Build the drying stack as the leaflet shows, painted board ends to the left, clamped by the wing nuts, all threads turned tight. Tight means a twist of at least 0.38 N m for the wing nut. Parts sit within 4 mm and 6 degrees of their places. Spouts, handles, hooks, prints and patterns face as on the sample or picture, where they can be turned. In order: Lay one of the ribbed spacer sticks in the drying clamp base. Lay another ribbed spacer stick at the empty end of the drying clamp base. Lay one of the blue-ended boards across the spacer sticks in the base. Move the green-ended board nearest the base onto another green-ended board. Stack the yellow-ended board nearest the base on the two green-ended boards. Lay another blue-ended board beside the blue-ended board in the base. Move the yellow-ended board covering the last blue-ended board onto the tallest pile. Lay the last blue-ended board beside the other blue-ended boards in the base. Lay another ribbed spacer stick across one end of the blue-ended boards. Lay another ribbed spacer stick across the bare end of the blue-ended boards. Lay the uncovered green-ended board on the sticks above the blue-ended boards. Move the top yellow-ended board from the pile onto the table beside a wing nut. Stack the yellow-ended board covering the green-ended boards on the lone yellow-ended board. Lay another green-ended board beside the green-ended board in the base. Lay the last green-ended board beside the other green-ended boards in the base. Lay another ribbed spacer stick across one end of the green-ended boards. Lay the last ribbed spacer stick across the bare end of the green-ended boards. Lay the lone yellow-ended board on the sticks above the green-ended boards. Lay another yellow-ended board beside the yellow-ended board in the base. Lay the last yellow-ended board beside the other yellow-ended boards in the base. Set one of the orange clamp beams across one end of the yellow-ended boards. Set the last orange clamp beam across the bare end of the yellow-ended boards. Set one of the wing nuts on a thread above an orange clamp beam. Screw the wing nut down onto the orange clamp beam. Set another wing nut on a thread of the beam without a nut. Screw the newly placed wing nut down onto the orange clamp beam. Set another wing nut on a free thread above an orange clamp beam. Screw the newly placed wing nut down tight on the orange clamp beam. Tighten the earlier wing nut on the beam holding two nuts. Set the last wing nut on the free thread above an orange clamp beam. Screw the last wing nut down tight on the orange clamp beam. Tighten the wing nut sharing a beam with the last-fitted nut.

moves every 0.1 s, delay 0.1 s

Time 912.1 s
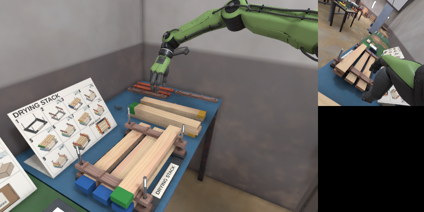C529 R502591450492600498451494413069t515505624i524588625m507589625r490540566e572513444

R495519513498518506500
R495518513498518507500
R496518512498518506500
R496518511498517505500
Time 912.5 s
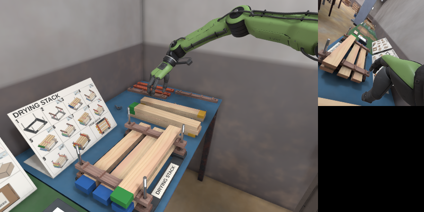C529 R500599456483599499430487430069t515505624i524588625m507589625r490540566e579520449

R496516511498518505500
R496516511498518505500
R496515510498518505500
R496514509497518505500
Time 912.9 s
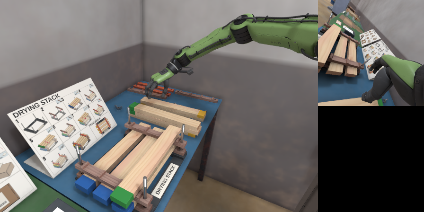C529 R499606461477597501417480448069t515505624i524588625m507589625r490540566e586527452

R496513508497518505500
R496513508497518505500
R496512508497518505500
R497511508497518504500
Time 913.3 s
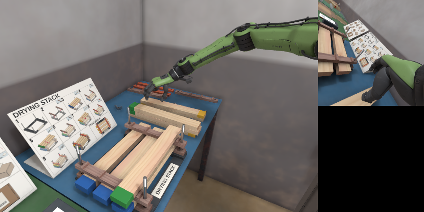C529 R497613465470595504407471477069t515505624i524588625m507589625r490540566e591535453

R497511506497518504500
R497510506496518504500
R497509505496518504500
R497508505496518504500
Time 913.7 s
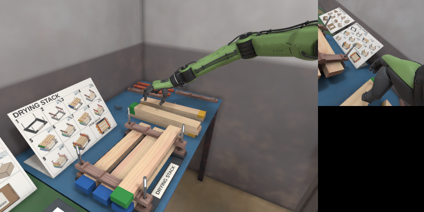C529 R495617469465594508406465504069t515505624i524588625m507589625r490540566e595543452

R498508504496518503500
R498507504497518503500
R498506504497518503500
R498506503496518503500
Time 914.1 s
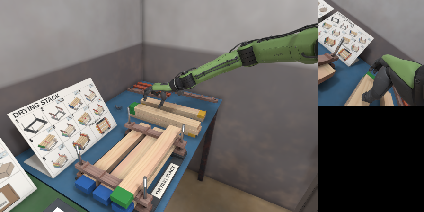C529 R494621471463592512413461531069t515505624i524588625m507589625r490540566e597551451

R499505503496518503500
R499503502496518502500
R499502502496518502500
R499502502496518502500
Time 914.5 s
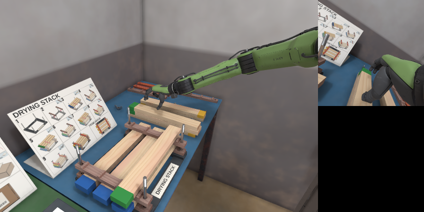C529 R494623473464592517427461555069t515505624i524588625m507589625r490540566e597558447

R500501501496518502500
R501499501496518501500
R501498501496518501500
R502497500496518501500
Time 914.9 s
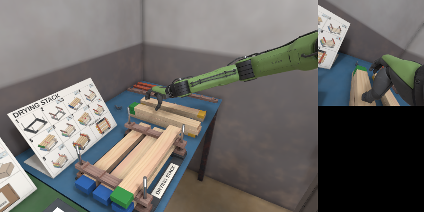C529 R494623473466592521446463575069t515505624i524588625m507589625r490540566e594565443

R503496500496518500500
R503495499496518500500
R504494499496519499500
R505493500496519499500
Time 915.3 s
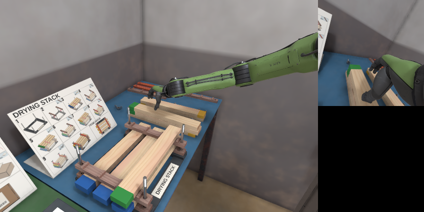C529 R495622473470593523465467588069t515505624i524588625m507589625r490540566e590569438

R505493499496518499500
R506492499496518498500
R507492499496518498500
R508492498495518498500
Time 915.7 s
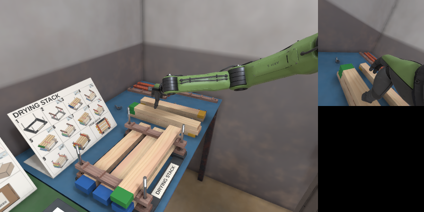C529 R498619473480595524494474596069t515505624i524588625m507589625r490540566e583571433

R508492499495518497500
R509493499495517496500
R509496498494517496500
R510499497493517496500
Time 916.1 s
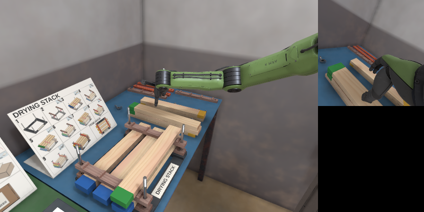C529 R501617472488597522516480597069t515505624i524588625m507589625r490540566e576570429

R510504496492517495500
R510511495492515495500
R508519493492512496500
R506523493493508497500
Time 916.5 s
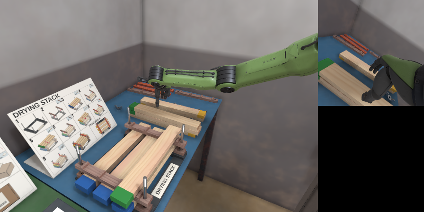C529 R506619470500599511542490590069t515505624i524588625m507589625r490540566e567568424

R504515494495504498500
R502505498
hold
hold
